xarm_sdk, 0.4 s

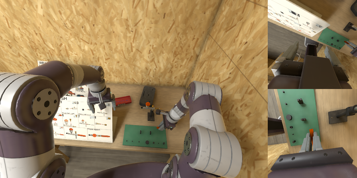R 364 -254 60, 8 31 -95, 97 -23 0, 11. L 407 72 291, 0 0 -100, 0 -100 0, 94. Base. Camera 21 -15 812, 68 -12 -72, -17 -99 0
right.set_servo_cartesian([364.1, -254.0, 59.6, 179.7, -18.5, 77.0])
right.set_gripper_position(102)
left.set_servo_cartesian([407.0, 72.1, 291.0, -180.0, 0.1, 0.0])
left.set_gripper_position(850)
base.move(0.0, 0.0, 0.0)

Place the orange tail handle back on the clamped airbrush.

right.set_servo_cartesian([416.4, -303.5, 109.8, 180.3, -18.5, 76.0])
right.set_gripper_position(57)
left.set_servo_cartesian([407.6, 71.7, 290.7, -180.0, 0.1, 0.0])
